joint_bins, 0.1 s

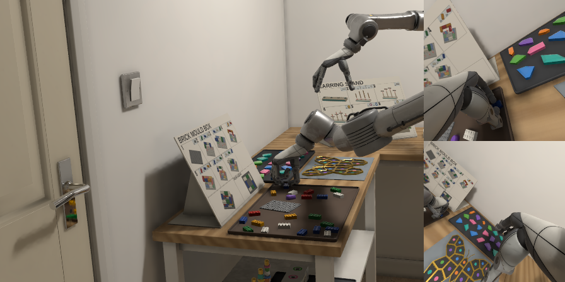R joints 35 103 -27 112 -93 58 -149, 526 -422 297, 0 0 -100, 100 0 0, 104, tips 9 -10 133, 25 112 135, 7 113 135, -11 113 131. L joints 65 6 -78 72 27 -79 91, 679 -142 13, 0 0 -100, -100 -8 0, 2, tips 18 -37 122, 19 -64 124, 7 -47 78, -10 -44 70. Torso joints 721. Camera 469 1637 528, 24 -95 -19, -97 -23 -6

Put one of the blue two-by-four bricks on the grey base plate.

128 128 128 128 128 128 128 255 128 128 128 128 128 128 128 128 128 128 128 128 128 129 129 130 128 126 128 1 128 127 128 128 128 128 128 128 127 128 128 127 128
